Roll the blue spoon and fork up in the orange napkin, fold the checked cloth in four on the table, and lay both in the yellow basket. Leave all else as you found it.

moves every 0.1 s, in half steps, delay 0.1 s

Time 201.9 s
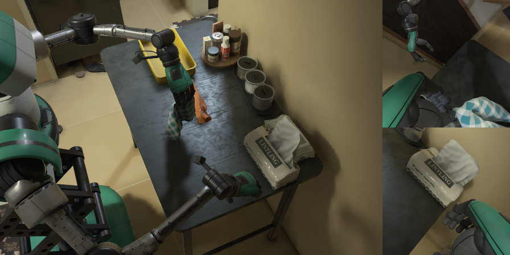C552 R534749380500600499580500560050t515515624i521579625m504579625r487580622l473582609e448711316 L490728456513599505466499594000t515462624i521447626m504449625r487453622l472451609e405694516

L569482474508498477500
L572490477508500479500
L574492478508500477500
L574494478508500477500
L571494479508500477500
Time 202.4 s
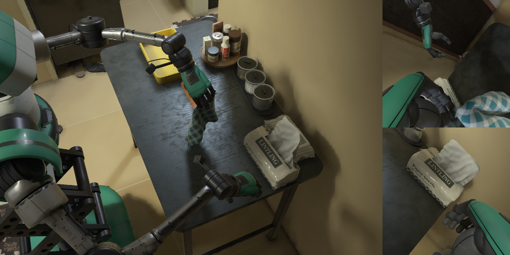C552 R534750380500600499580500560050t515515624i521579625m504579625r487580622l473582609e447711316 L509724450532594513464500593000t515462624i521447626m504449625r487453622l472451609e414691507

L566500482507500481500
L553510483505500485500
L519528483504500489500
L483542481503500492500e486518516
L455550477502500494500
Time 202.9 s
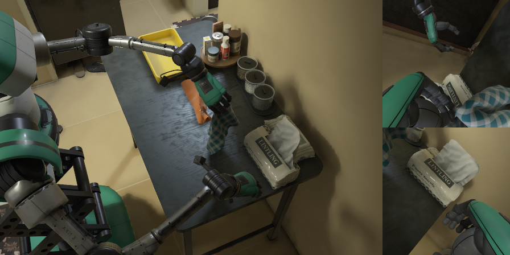C552 R534750380500600499580500560050t515515624i521579625m504579625r487580622l473582609e447711316 L521727445544588517464500593000t515462624i521447626m504449625r487453622l472451609e420691498

L441552474502500494500
L434554470
L435552468501500498500
L437552469
L436552470
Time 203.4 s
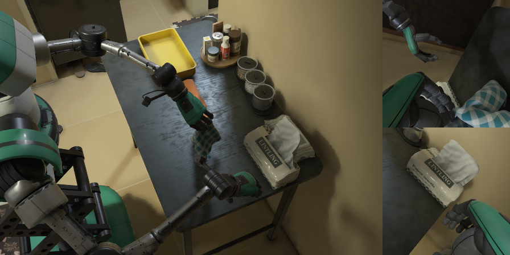C552 R534749380500600499580500560050t515515624i521579625m504579625r487580622l473582609e448711316 L505740437547587518464500593000t515462624i521447626m504449625r487453622l472451609e413698505

L436554470500500500500
L438554471
L440552472
L443548475499500502500
L449546477499500504500e482522502
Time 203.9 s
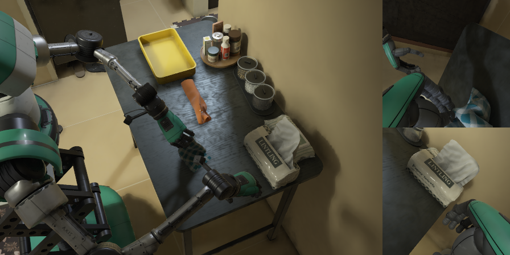C552 R534750380500600499580500560050t515515624i521579625m504579625r487580622l473582609e448712316 L489754430547587518464500593000t515462624i521447626m504449625r487453622l472451609e406707508

L452544479498500506500
L456540480498500506500
L454542481498500506500
L456540482498500506500
L457538482498500506500
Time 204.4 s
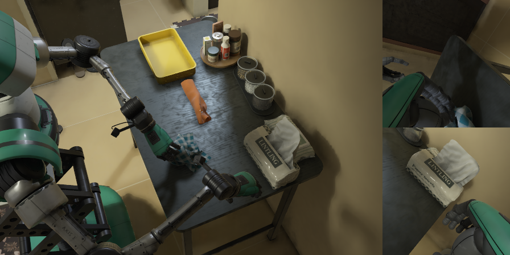C552 R534750380500600499580500560050t515515624i521579625m504579625r487580622l473582609e447711316 L476765425543589516464500593000t515462624i521447626m504449625r487453622l472451609e401713508

L472524488
L489510494
hold
hold
hold
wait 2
